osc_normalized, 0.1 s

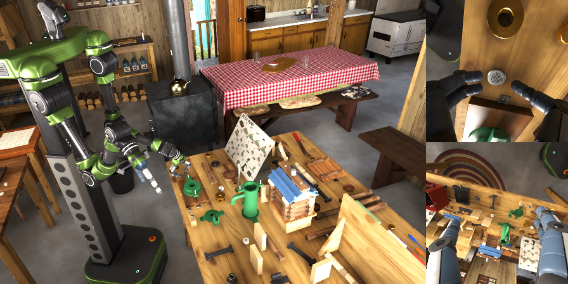R 522 -368 447, 29 1 -96, -69 69 -21, 126, tips 0 -75 146, 12 74 147, -12 74 147. L 418 217 17, -1 0 -100, 77 64 -1, 43, tips 0 31 129, 12 -29 131, -12 -29 131. Base. Camera 978 -1189 1190, -20 82 -54, 98 19 -7

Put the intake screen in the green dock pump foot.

[0.000, 0.000, 0.000, 0.000, 0.000, 0.000, -1.00, 0.000, 0.000, 0.000, 0.000, 0.000, 0.000, 0.000, 0.000, 0.000, 0.000, 0.000, 0.000, 0.000, 0.000, 0.000, 0.32, 0.000, 0.000, 0.000, 0.000, 0.000, 0.000, 0.000, 0.000, 0.000, 0.000, 0.000, 0.000]
